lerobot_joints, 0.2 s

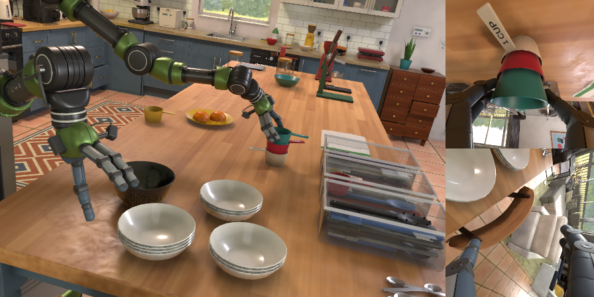R joints 12 49 68 0 -109 0, 818 -370 1110, 72 -14 -67, 66 -13 74, 126, tips 0 -75 146, 12 74 147, -12 74 147. L joints 12 54 40 -40 -55 -75, 882 435 1031, 65 0 -76, 0 100 0, 71, tips 0 45 146, 12 -42 147, -12 -45 147. Torso joints 666. Camera 1229 -852 1471, -37 86 -37, 89 44 13
{"right_j1.pos": 11.7, "right_j2.pos": 49.3, "right_j3.pos": 67.9, "right_j4.pos": 0.4, "right_j5.pos": -109.5, "right_j6.pos": -0.3, "right_grip.pos": 100, "right_thumb_x.pos": 0.0, "right_thumb_y.pos": -74.8, "right_thumb_z.pos": 145.6, "right_index_x.pos": 11.5, "right_index_y.pos": 73.6, "right_index_z.pos": 146.7, "right_middle_x.pos": -11.5, "right_middle_y.pos": 73.6, "right_middle_z.pos": 146.7, "left_j1.pos": 12.4, "left_j2.pos": 53.7, "left_j3.pos": 40.4, "left_j4.pos": -40.1, "left_j5.pos": -54.6, "left_j6.pos": -75.0, "left_grip.pos": 56, "left_thumb_x.pos": 0.0, "left_thumb_y.pos": 45.3, "left_thumb_z.pos": 145.8, "left_index_x.pos": 11.5, "left_index_y.pos": -41.6, "left_index_z.pos": 146.8, "left_middle_x.pos": -11.5, "left_middle_y.pos": -44.5, "left_middle_z.pos": 146.9, "t1.pos": 666.4}

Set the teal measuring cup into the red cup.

{"right_j1.pos": 11.7, "right_j2.pos": 49.3, "right_j3.pos": 67.9, "right_j4.pos": 0.4, "right_j5.pos": -109.5, "right_j6.pos": -0.3, "right_grip.pos": 100, "right_thumb_x.pos": 0.0, "right_thumb_y.pos": -74.8, "right_thumb_z.pos": 145.6, "right_index_x.pos": 11.5, "right_index_y.pos": 73.6, "right_index_z.pos": 146.8, "right_middle_x.pos": -11.5, "right_middle_y.pos": 73.6, "right_middle_z.pos": 146.8, "left_j1.pos": 12.4, "left_j2.pos": 53.4, "left_j3.pos": 40.6, "left_j4.pos": -40.1, "left_j5.pos": -54.6, "left_j6.pos": -75.0, "left_grip.pos": 62, "left_thumb_x.pos": 0.0, "left_thumb_y.pos": 48.8, "left_thumb_z.pos": 145.8, "left_index_x.pos": 11.5, "left_index_y.pos": -46.1, "left_index_z.pos": 146.8, "left_middle_x.pos": -11.5, "left_middle_y.pos": -49.0, "left_middle_z.pos": 146.9, "t1.pos": 666.4}
